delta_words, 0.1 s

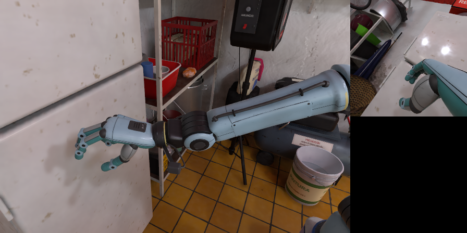R -190 373 378, -71 71 0, -71 -71 0, 50, tips 17 22 148, 28 90 149, 8 90 149, -12 48 79, -26 46 71. Camera 1423, 1 54 84, 100 -2 0

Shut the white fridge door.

done
